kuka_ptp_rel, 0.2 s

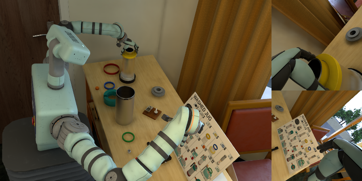R joints 74 94 -31 92 138 -100 26, 489 -386 437, 0 0 -100, 88 48 0, 81, tips 13 -10 103, 18 89 104, 3 90 105. L joints 43 92 -37 93 95 -60 35, 538 489 214, 1 8 -100, -100 0 -1, 81, tips 13 12 102, 18 -86 105, 4 -83 105. Torso joints 228. Base. Camera 15 -978 1290, 28 69 -67, 95 -31 7

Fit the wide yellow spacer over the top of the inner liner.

R: PTP_REL {A1 0.05, A2 -0.08, A3 -0.03, A4 -0.05, A5 -0.04, A6 -0.05, A7 0.03}
L: PTP_REL {A1 -0.18, A2 -0.35, A3 -0.10, A4 -0.22, A5 -0.41, A6 0.30, A7 -0.09}
L: GRIP(68.7)
